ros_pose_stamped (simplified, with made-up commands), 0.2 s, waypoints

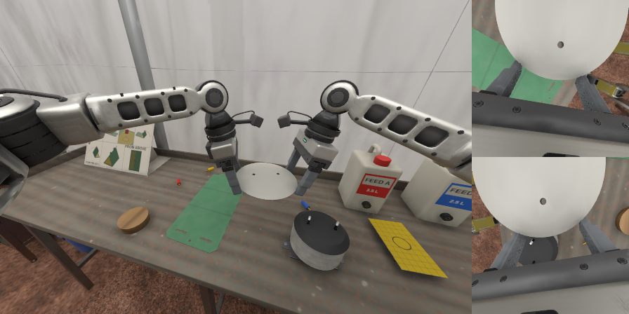R 476 -127 210, -1 26 -97, 100 4 0, 85. L 469 25 211, 1 -26 -97, -100 -5 0, 84. Base. Camera 131 6 460, 88 5 -48, 6 -100 0
right_pose: {position: {x: 0.4758, y: -0.1275, z: 0.2101}, orientation: {x: -0.688, y: -0.713, z: -0.092, w: 0.095}}
right_gripper: {position: 0.0848}
left_pose: {position: {x: 0.4693, y: 0.0247, z: 0.2108}, orientation: {x: 0.717, y: -0.685, z: 0.094, w: 0.092}}
left_gripper: {position: 0.0840}
base: {forward: 0.0000, left: 0.0000, turn_left: 0.000}

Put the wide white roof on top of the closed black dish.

right_pose: {position: {x: 0.4749, y: -0.1218, z: 0.2112}, orientation: {x: -0.685, y: -0.715, z: -0.098, w: 0.099}}
right_gripper: {position: 0.0832}
left_pose: {position: {x: 0.4685, y: 0.0197, z: 0.2116}, orientation: {x: 0.716, y: -0.685, z: 0.099, w: 0.097}}
left_gripper: {position: 0.0829}
base: {forward: -0.0012, left: 0.0000, turn_left: -0.025}
